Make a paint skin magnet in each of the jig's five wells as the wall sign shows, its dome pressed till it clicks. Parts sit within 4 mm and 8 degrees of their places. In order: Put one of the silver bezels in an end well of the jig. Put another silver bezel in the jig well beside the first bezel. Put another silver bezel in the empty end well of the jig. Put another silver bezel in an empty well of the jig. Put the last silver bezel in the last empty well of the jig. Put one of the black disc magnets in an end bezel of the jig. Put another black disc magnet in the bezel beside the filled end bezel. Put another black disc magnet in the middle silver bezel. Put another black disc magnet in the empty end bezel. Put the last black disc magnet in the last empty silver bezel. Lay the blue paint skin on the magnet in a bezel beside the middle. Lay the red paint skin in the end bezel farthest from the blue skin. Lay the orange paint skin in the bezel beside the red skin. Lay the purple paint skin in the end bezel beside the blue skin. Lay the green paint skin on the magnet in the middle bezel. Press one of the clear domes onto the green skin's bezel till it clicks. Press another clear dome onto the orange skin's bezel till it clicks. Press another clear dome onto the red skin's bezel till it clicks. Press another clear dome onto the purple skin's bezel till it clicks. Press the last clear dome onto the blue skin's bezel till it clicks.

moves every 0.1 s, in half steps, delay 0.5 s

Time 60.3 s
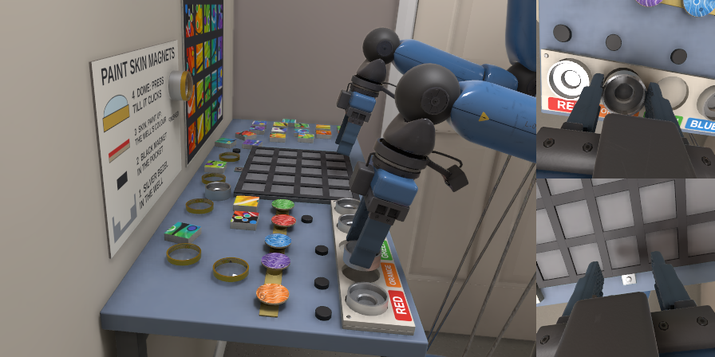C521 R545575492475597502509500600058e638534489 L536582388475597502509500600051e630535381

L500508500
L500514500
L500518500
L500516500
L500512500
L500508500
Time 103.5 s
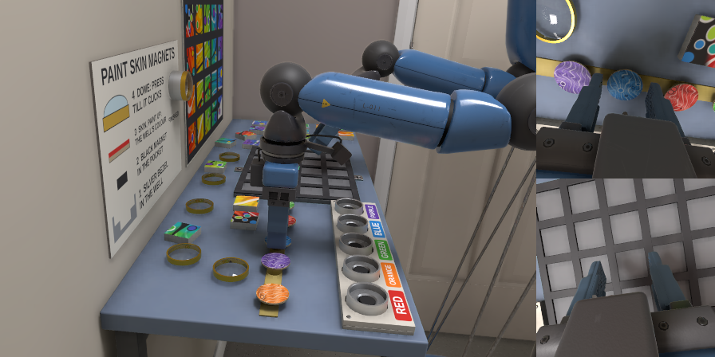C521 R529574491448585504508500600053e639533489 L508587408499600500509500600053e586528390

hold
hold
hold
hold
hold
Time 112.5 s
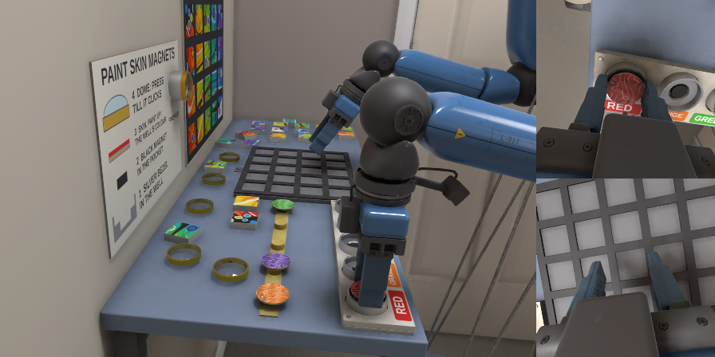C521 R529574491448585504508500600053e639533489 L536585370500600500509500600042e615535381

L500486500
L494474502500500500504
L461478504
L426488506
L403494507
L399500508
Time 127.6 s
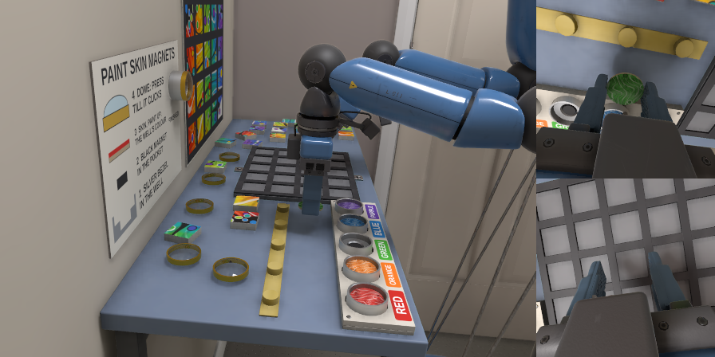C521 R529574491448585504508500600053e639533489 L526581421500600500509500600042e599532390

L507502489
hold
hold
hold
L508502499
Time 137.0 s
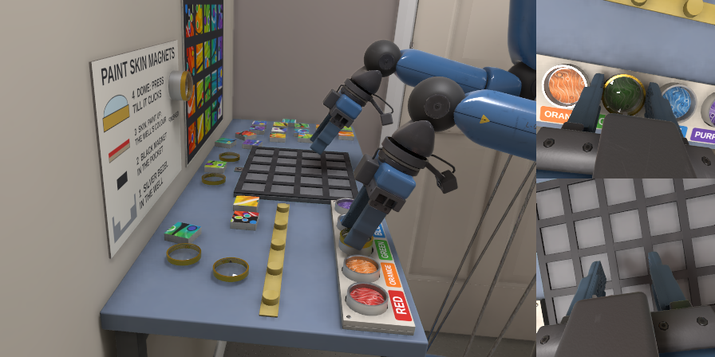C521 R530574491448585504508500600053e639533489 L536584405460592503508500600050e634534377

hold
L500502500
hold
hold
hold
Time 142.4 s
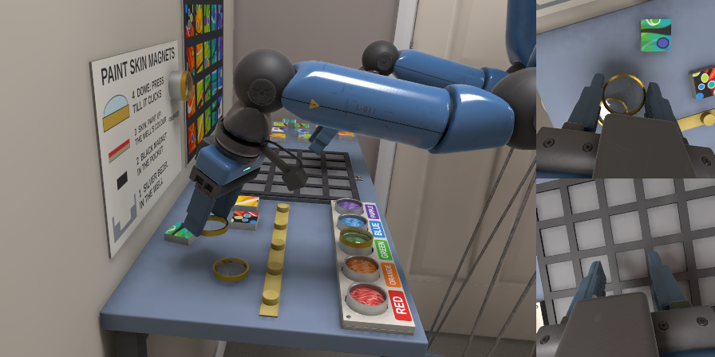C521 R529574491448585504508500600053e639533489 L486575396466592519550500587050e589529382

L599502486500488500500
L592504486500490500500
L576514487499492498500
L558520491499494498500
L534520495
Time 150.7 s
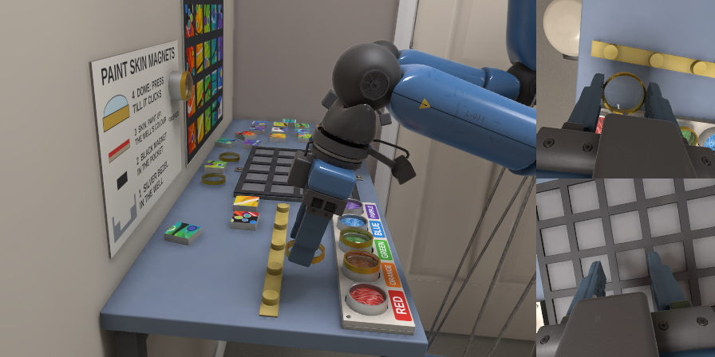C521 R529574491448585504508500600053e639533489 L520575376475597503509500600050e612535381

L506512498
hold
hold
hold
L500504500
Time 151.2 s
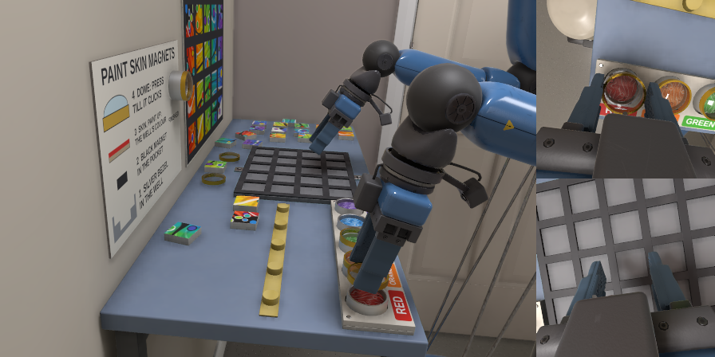C521 R529574491448585504508500600053e639533489 L534580371475597502509500600050e627535382

L499510498
L499514498
L500512500
L500508500
L500506500
L500510500
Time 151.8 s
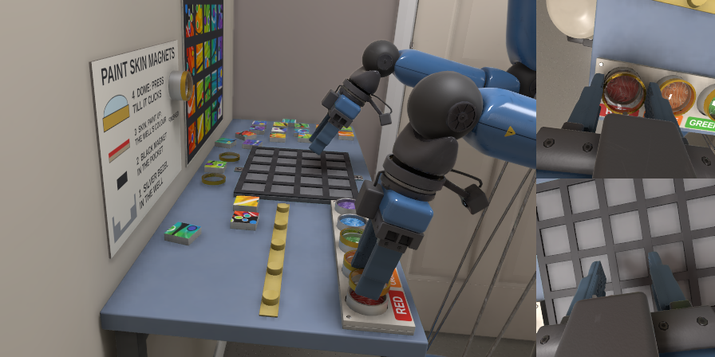C521 R529574491448585504508500600053e639533489 L534581370475597502509500600050e627535382

L500516500
L502524499
L502530499
hold
L502530499
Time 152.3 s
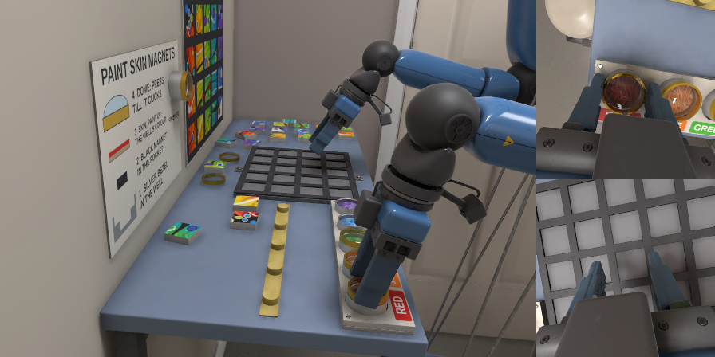C521 R529574491448585504508500600053e639533489 L534584370475597502509500600050e627535382

hold
hold
L503516501
L503504501501500496510
L503502501501500496509
hold
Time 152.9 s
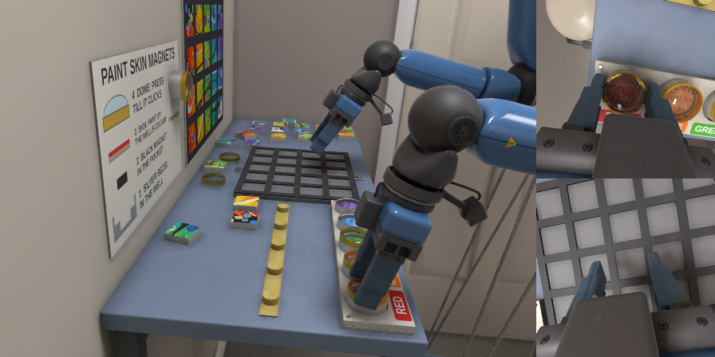C521 R530574492448585504508500600053e639533489 L534584370474596502509500600050e627535382

hold
L500498500
hold
hold
hold
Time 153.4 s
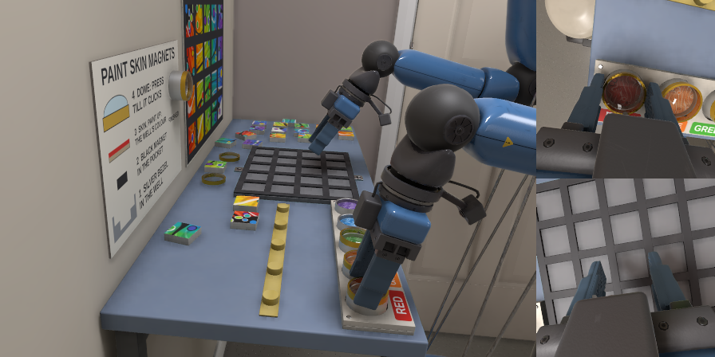C521 R529574491448585505509500600053e639534489 L534584370475597502509500600060e627535382

hold
L500500500
hold
hold
R487498506499500498510 L500490500
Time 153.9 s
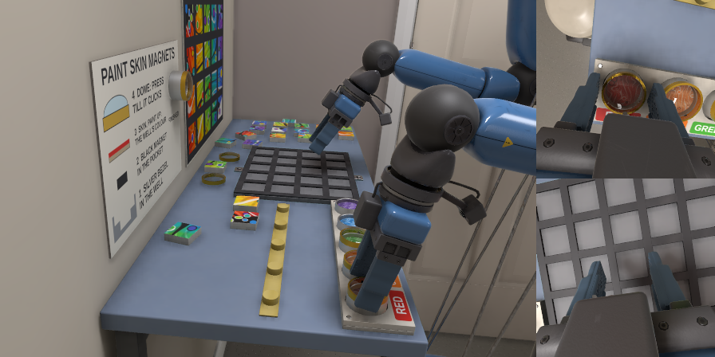C521 R529574491448585504508500600053e639533489 L534584370476597502509500600059e627535382

R468496513501500496500 L500480500
R442498523499500490500 L500470500
R420500533499500485500 L500464500
R408498539499500485500 L498472501
R406498540499500484500 L498482501
R406498540499500484500
R406498542499502484500
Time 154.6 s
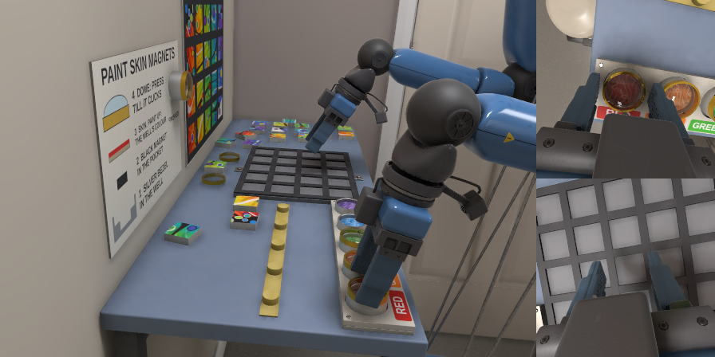C521 R525574493450586504508500600060e630535489 L535581370475597502509500600059e627535382

R406502542499502484500
R410508539499500485500
R428522530501500489500
R448536522499500492500
R472536511
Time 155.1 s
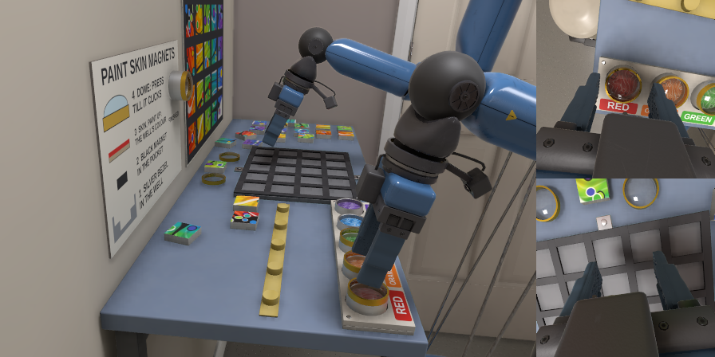C521 R499574504464593503508500600063e595532493 L534575370475597502509500600059e626535382

R491526505
R502514499500500500500
hold
hold
R500500500
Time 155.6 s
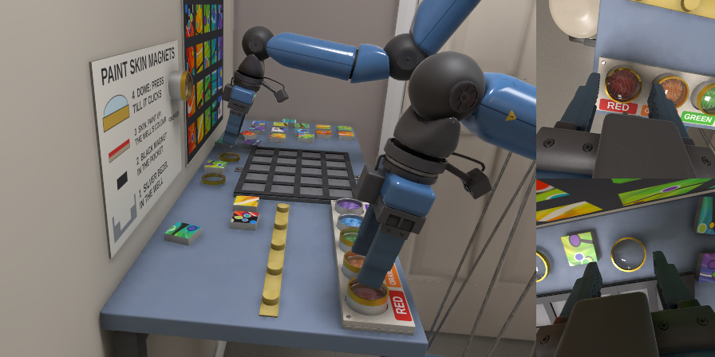C521 R479580513475597502509500600063e572521498 L534576370476597502509500600059e626535382

R500502500
R500508500
R499516498
R499524498
R500526500
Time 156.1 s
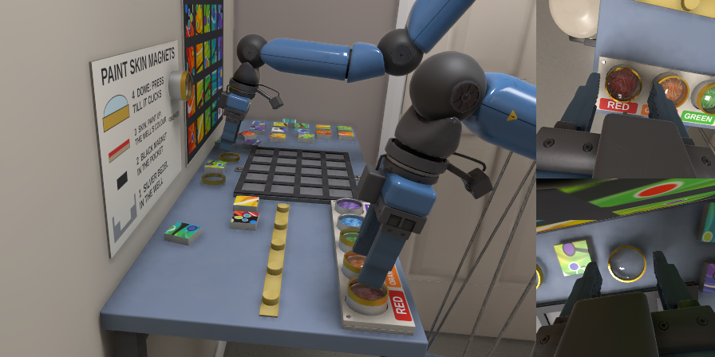C521 R479582513475597502509500600063e572521498 L534576370476597502509500600059e626535382

R500520500
R500512500
hold
R500500500
R500500500500500500477
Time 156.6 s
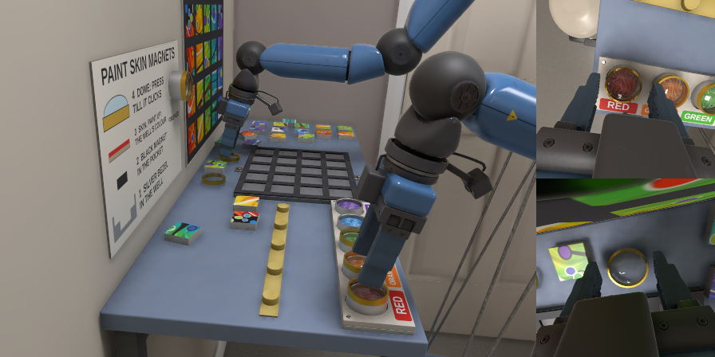C521 R478587513475597502509500600063e571521498 L534576370475597502509500600059e626535382

hold
hold
hold
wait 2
R500496500
R500484500
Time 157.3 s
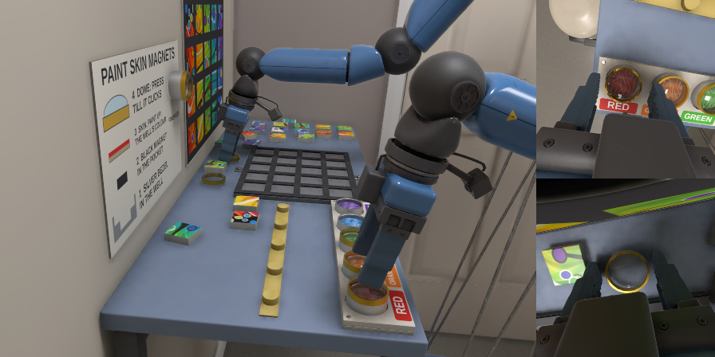C521 R478589513475597502509500600063e571521498 L534576370475597502509500600059e626535382

R503468497
R516448484
R529436467
R545450447 L502498499
R561474429
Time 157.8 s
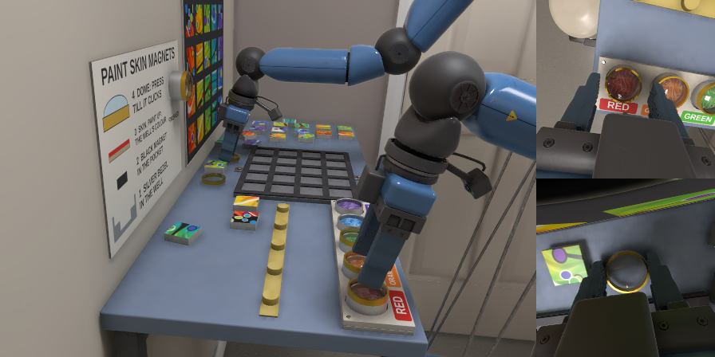C521 R478588513475597502509500600050e571521498 L534576370476597502509500600059e626535382

R568490420
R570498418500500500500
R570502418
R570502420
R568500420
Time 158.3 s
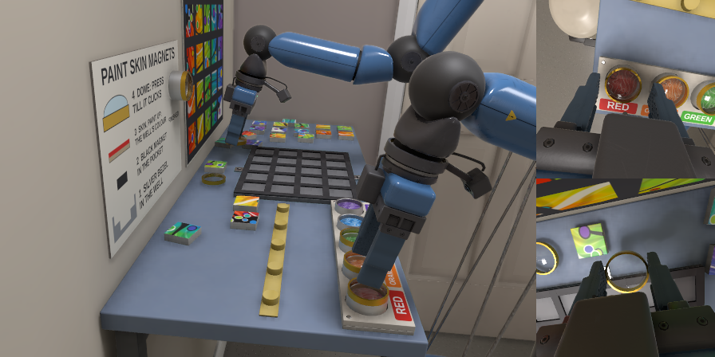C521 R486576504475597502509500600050e582527493 L534575370476597502509500600059e626535382

R568500418
R568502418
R568502420
R568500420
R568500420
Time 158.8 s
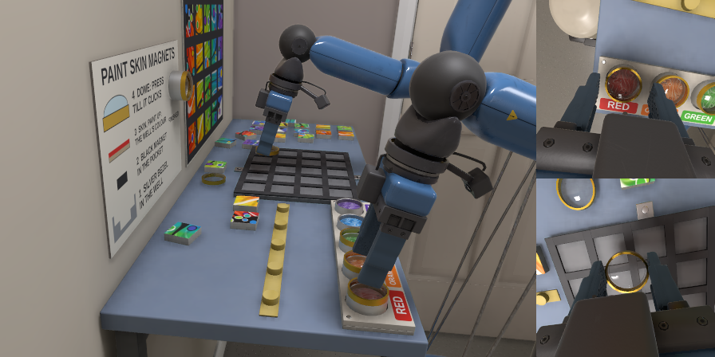C521 R503575483475597503509500600050e597532487 L534575370476597502509500600059e626535382

R568502420
R564504422
R556512433
R544520447
R526522470
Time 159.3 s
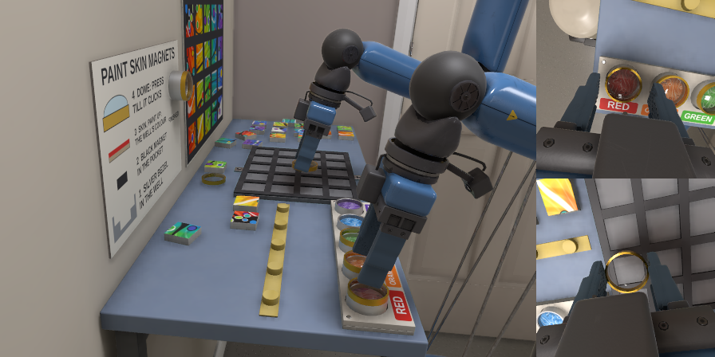C521 R524575459475597503509499600050e613535486 L534575370476597502509500600059e626535382

R511520488
hold
R500504500
R500500500
hold
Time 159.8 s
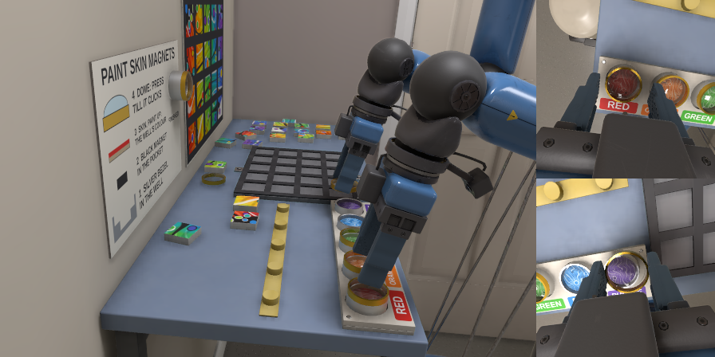C521 R539578441475597503509500600050e617535487 L534575370475597502509500600059e626535382

R500500500
R502504499
R503508501
R503512501
R500512500
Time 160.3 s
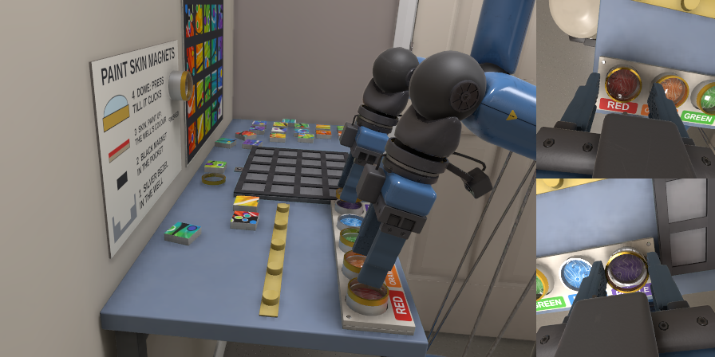C521 R540580440475597502509500600050e617535487 L534575370475597502509500600059e626535382

R500510500
R500508500
R500510500
R500516500
R500524500
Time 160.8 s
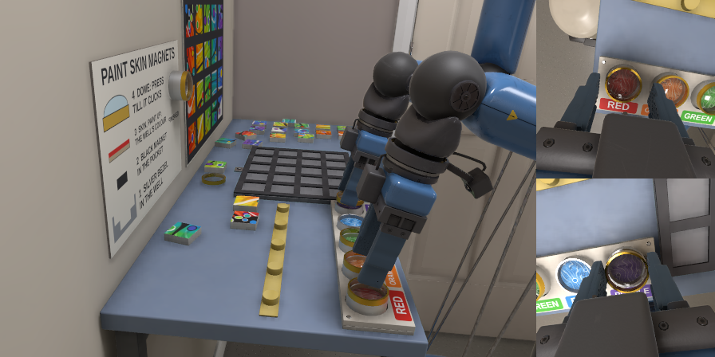C521 R540583440475597502509500600050e618535487 L534575370476597502509500600059e626535382

R500530500
hold
hold
hold
R501514502
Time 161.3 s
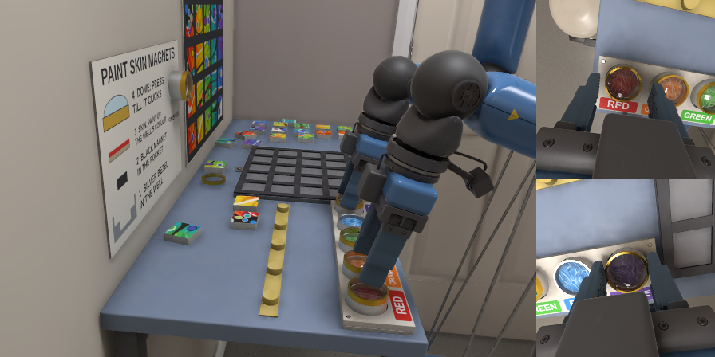C521 R540584440474597502509500600050e618535488 L535575371475597502509500600059e626535382

R501502502501500497510
R500500500501500497509
hold
hold
hold
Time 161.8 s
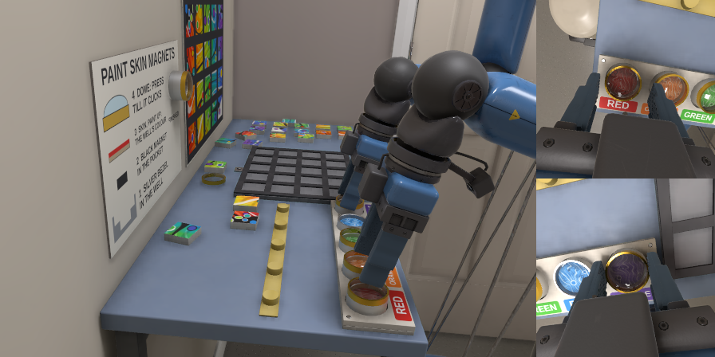C521 R540584440474597502509500600050e618535488 L535575370475597502509500600059e626535382

hold
hold
R500500500
hold
hold
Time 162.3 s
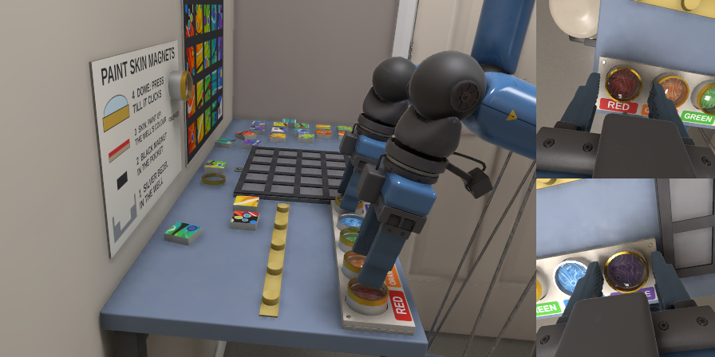C521 R540584440475597503509499600059e617535487 L534575370475597502509500600059e626535382

R500486500
R493472504500500500504
R466468518
R435470532
R417482542
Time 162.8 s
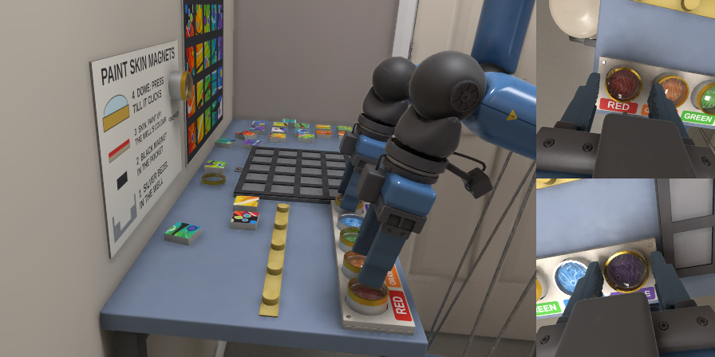C521 R540584440475597503509499600059e618535487 L534575370476597502509500600059e626535382

R410494547
R406498548
R406498548
R406498548
R406500548
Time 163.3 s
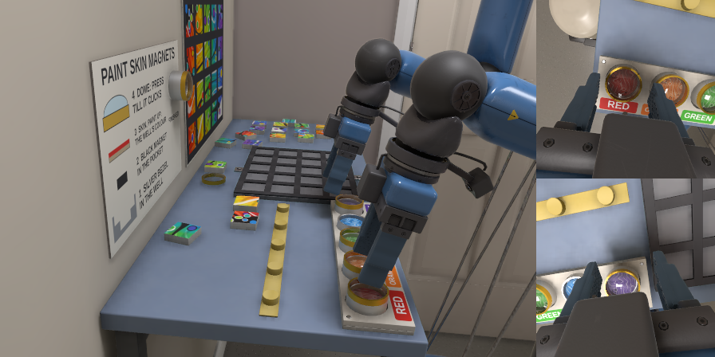C521 R528577446475597503509500600063e611535484 L534575370475597502509500600059e626535382

R406500548
R406498548
R408500548
R412502546
R426512537
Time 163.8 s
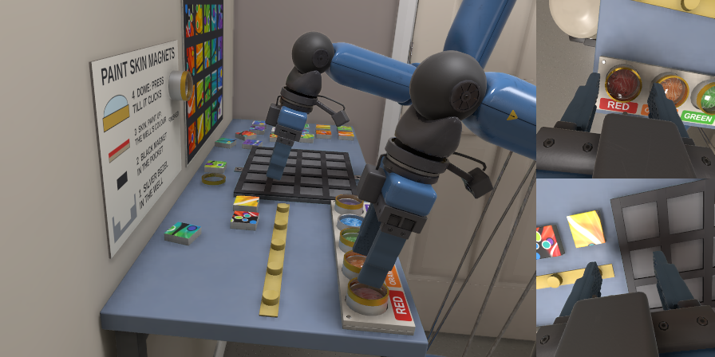C521 R504577459476597503509500600063e596532481 L534575370475597502509500600059e626535382

R444520527
R468522517
R487520506
R498512501
hold
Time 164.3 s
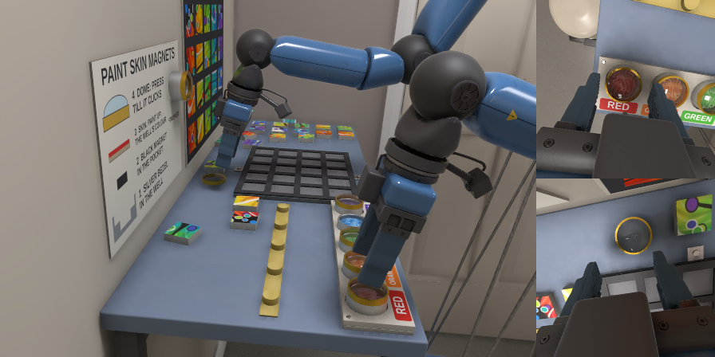C521 R477578473476597503509500600063e571521482 L534575370475597502509500600059e626535382

hold
hold
R500510500
R500518500
R500524500
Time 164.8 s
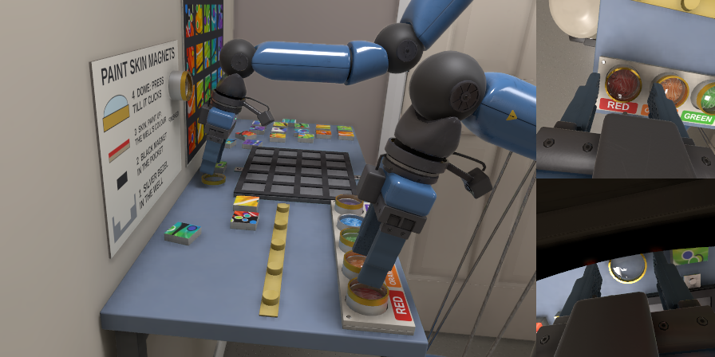C521 R473582475475597503509499600063e567518483 L534575370475597502509500600059e626535382

R500524500
R502520499
R502512499
R500504500
hold
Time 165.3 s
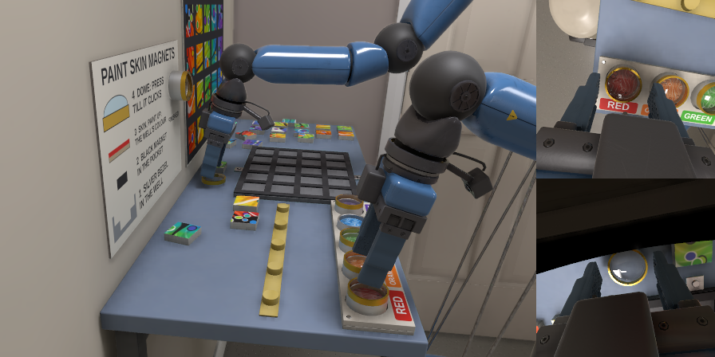C521 R473586475475597503509499600063e566518483 L534575370476597502509500600059e626535382

hold
R500500500500500500477
hold
hold
hold
hold
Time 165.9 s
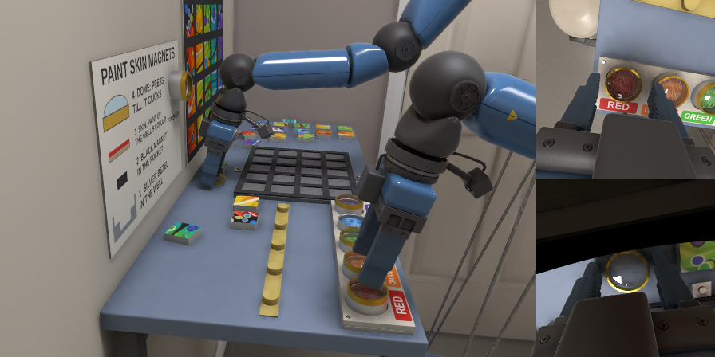C521 R473589475475597503509499600063e566517483 L534575370475597502509500600059e626535382

hold
R502496499
R502484499
R504470499
R517448488
R535434473
R557450456
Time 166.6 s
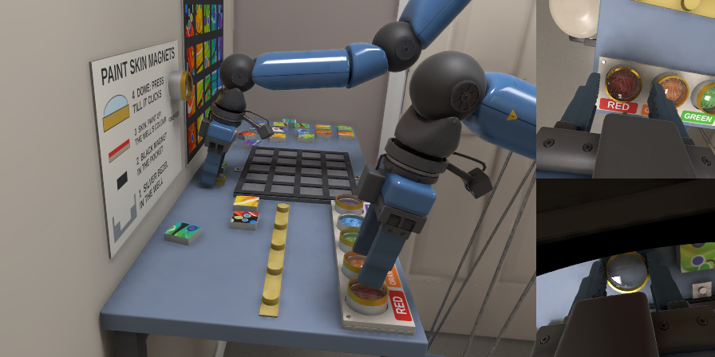C521 R473589475475597503509499600050e566517483 L534575370476597502509500600059e626535382

R575474441
R583490434
R583498434
R583502434
R583502434
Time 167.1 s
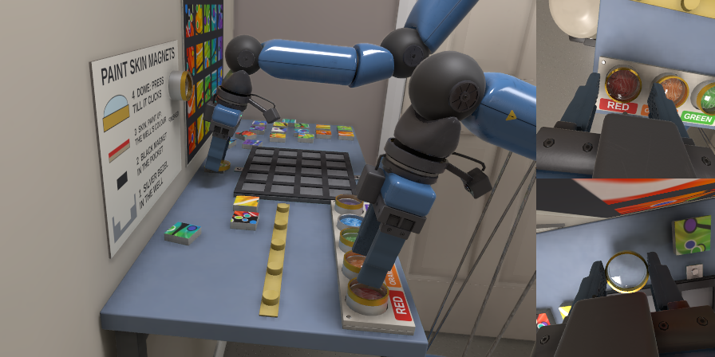C521 R478577471475597503509500600050e574523481 L534576370476597502509500600059e626535382

R583500434
R583500434
R585502434
R583502434
R582502435
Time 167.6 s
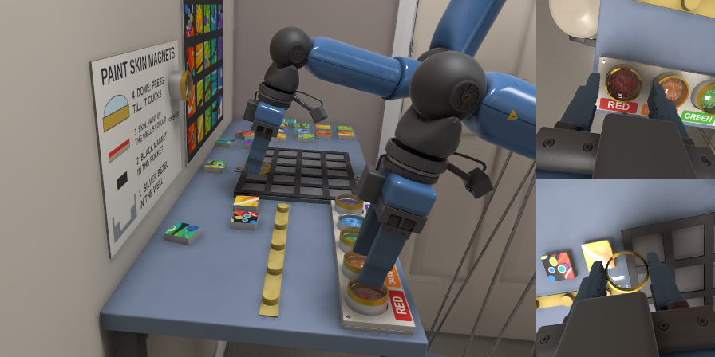C521 R501575453475597503509499600050e592530478 L534575370476597502509500600059e626535382

R580502437
R569510447
R553518457
R531522473
R513520489
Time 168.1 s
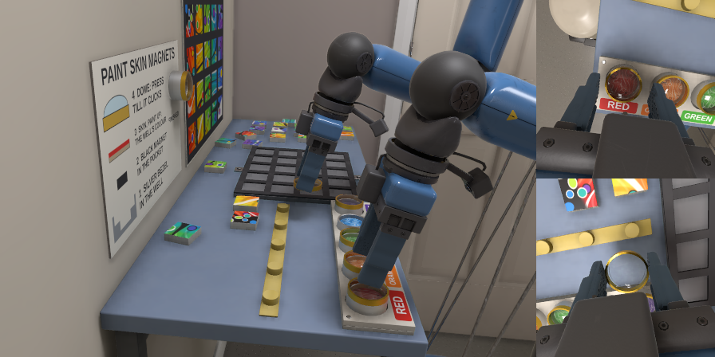C521 R524575435475597503509499600050e604533478 L534575370476597502509500600059e626535382

R504512499
hold
R500500500
hold
hold
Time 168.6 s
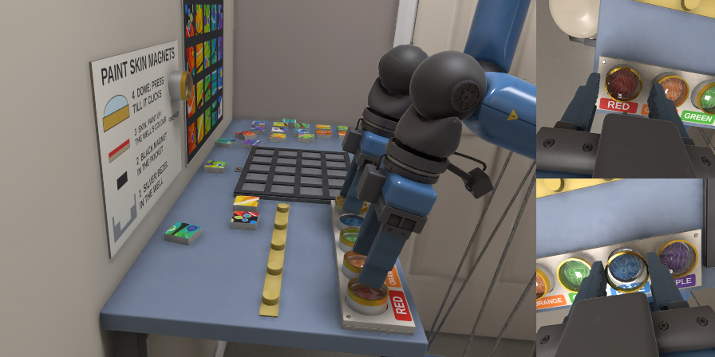C521 R539579423475597503509499600050e609534478 L534575370475597502509500600059e626535382

R499504498
R499510498498500501500
R500512500
R501512502
R500508500
R500506500
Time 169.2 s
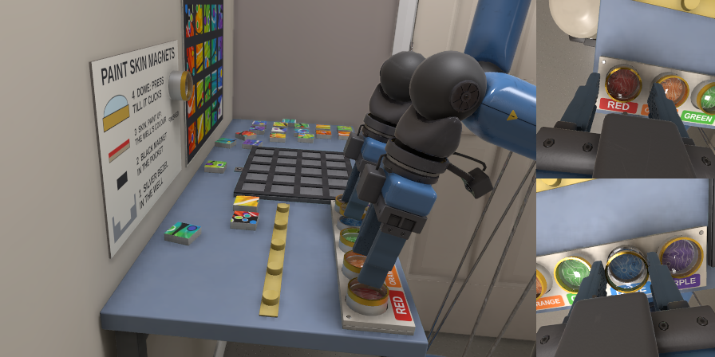C521 R539581423475597503509499600050e609534478 L534575370475597502509500600059e626535382

R500510500
R500516500
R500522500
R500528500
R501530502
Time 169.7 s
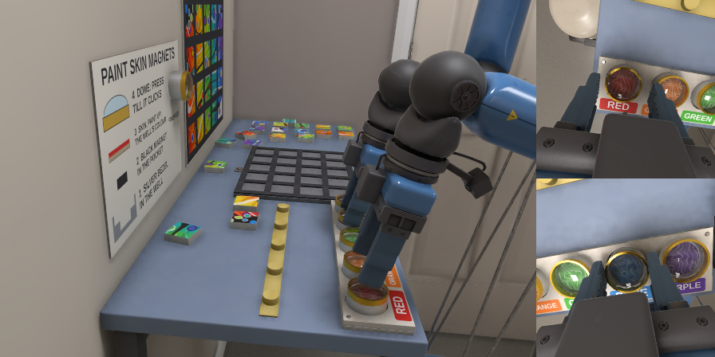C521 R539583423475597502509500600050e609534479 L534575370475597502509500600059e626535382

hold
hold
R501514502
R501502502499498498510
R501500502501498497509
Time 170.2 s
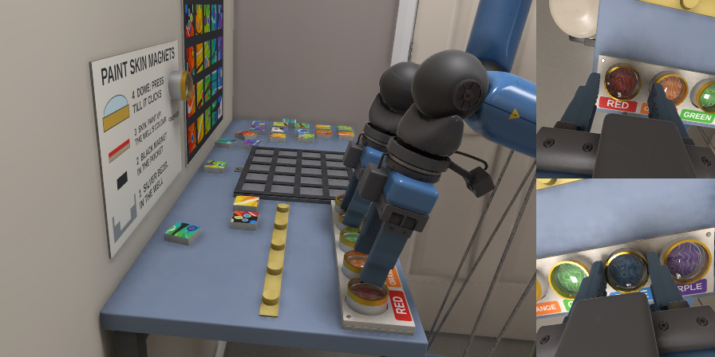C521 R539584423474597502509500600050e609534478 L535575371475597502509500600059e626535382

R500500500499500498500
hold
hold
hold
hold
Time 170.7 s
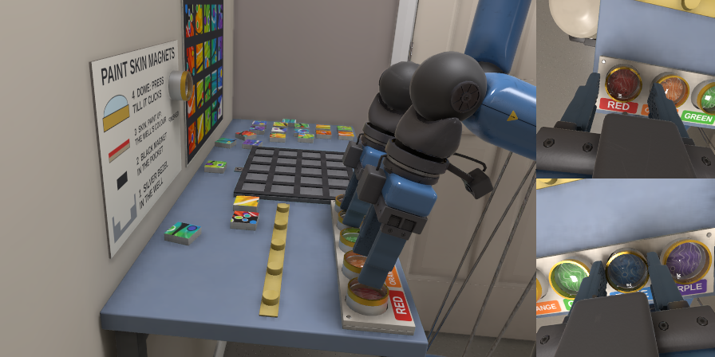C521 R539584423475597502508500600050e609534478 L534576370476597502509500600059e626536382

R500500500
hold
hold
R500490500 L500490500
R500476500500500500535 L500476500500500500535
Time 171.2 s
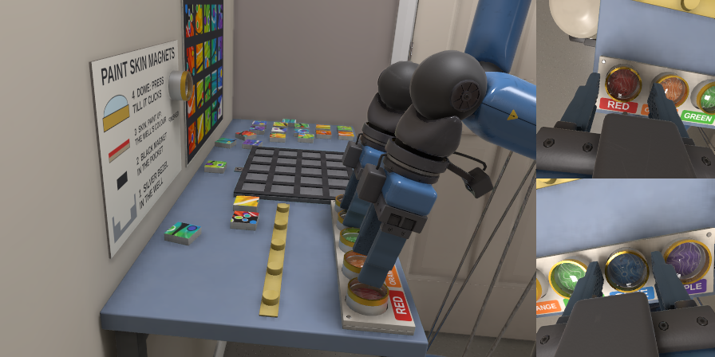C521 R539584423475597502508500600059e609534479 L534575370475597502509500600059e626535382

R500454500 L500454500
R500436500 L500440500
R500426500 L500438500
R500424500 L500448500
R500434500 L500464500
R500448500 L500478500
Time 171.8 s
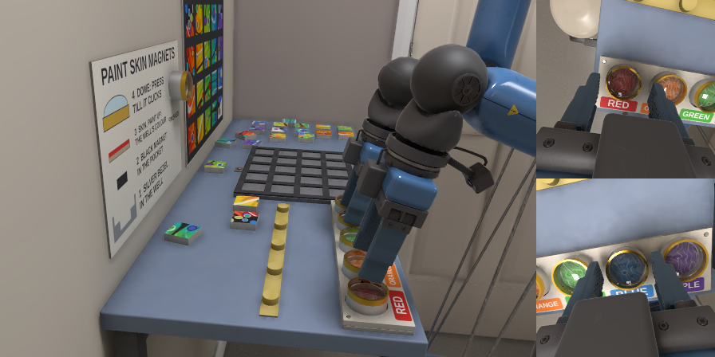C521 R539580423475597502508500600059e609534478 L534572370476597502509500600059e625535382

R500464500 L500490500
R500478500
hold
R500498500
hold
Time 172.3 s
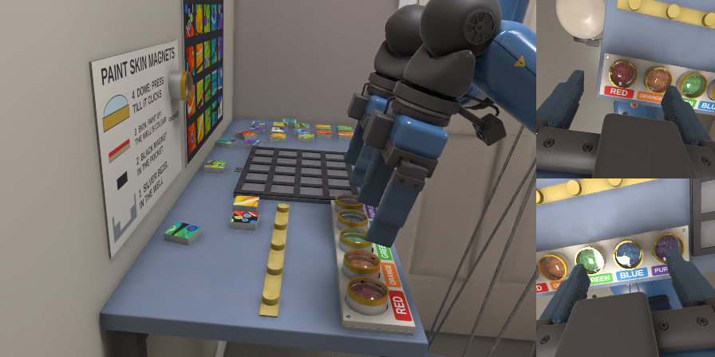C521 R539561423475597501508501600094e605533475 L534558370475597502509500600094e620535381

hold
hold
hold
hold
hold
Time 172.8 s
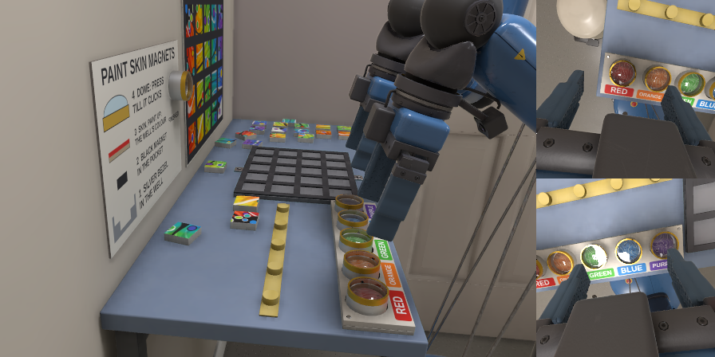C521 R539557423475597502508500600094e605533474 L534557370475597502509500600094e620535381

hold
hold
hold
hold
hold
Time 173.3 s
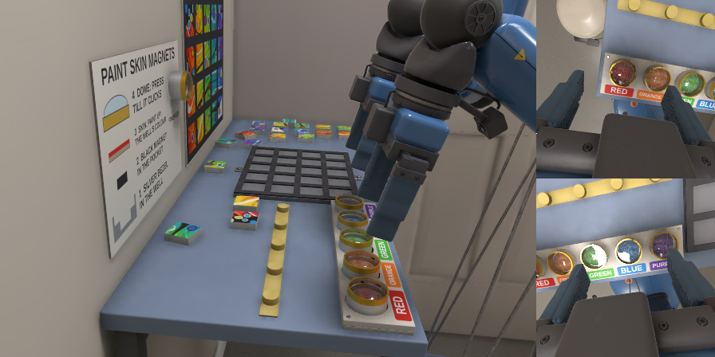C521 R539557423475597502508500600094e605533474 L534557370476597502509500600094e620535381

hold
hold
hold
hold
hold
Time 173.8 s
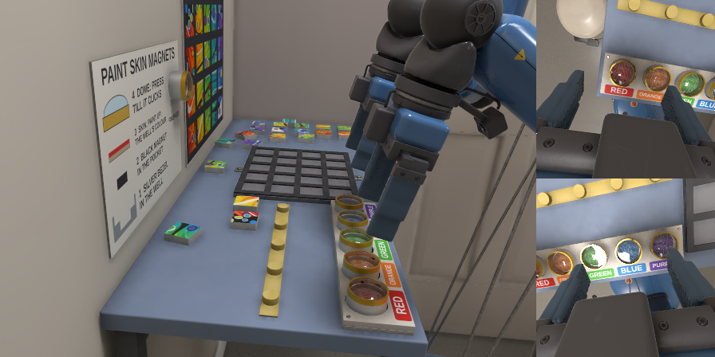C521 R539557423475597502508500600094e605533474 L534557370476597502509500600094e620535381

done
